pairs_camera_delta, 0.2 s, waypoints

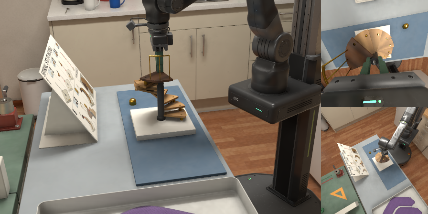R -3 -133 1382, 3 90 43, -11 -43 90, 22. Base. Camera 1572, -3 -90 -44

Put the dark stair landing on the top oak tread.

position x=+1 y=+5 z=+3 rotation rx=+0.0 ry=-1.3 rz=-0.7 grip=-22 | base forward=+0 left=+0 turn_left=+0.0
